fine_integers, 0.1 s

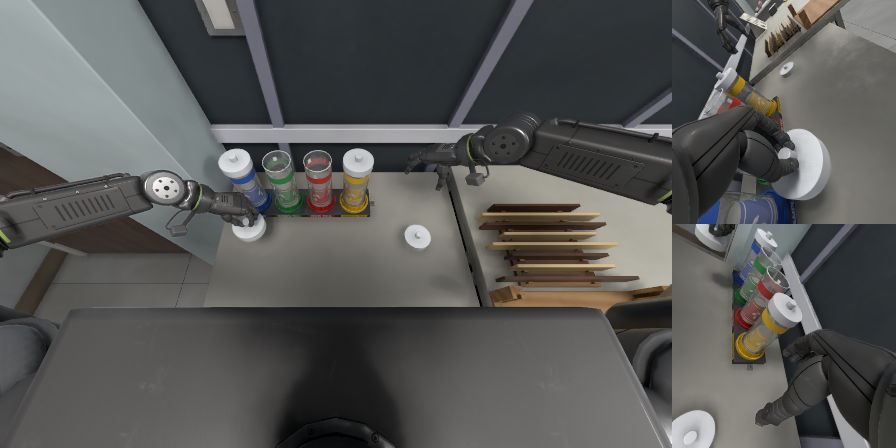R 478 -223 191, 0 0 -100, 63 78 0, 75, tips 13 -4 104, 17 83 106, 3 83 105, -11 83 102, -23 83 88. L 388 238 117, 0 -2 -100, -25 97 -2, 11, tips 13 -27 104, 18 -48 106, 3 -52 106, -10 -44 102, -23 -45 92. Base. Head 0 63. Camera 117 0 648, 45 0 -89, 0 -100 0
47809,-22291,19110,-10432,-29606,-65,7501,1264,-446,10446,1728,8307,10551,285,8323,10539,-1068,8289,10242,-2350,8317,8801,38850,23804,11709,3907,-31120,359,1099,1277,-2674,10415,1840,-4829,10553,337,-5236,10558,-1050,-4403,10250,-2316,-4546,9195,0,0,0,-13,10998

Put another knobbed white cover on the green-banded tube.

47781,-22279,19141,-10436,-29613,-70,7498,1272,-423,10445,1723,8316,10549,290,8343,10538,-1063,8276,10236,-2310,8266,8856,37939,20909,17655,3889,-31060,465,0,1475,-4313,9825,1740,-3847,10158,388,-4520,10246,-1050,-4467,10248,-2314,-4541,9196,4,3,2,-10,10975
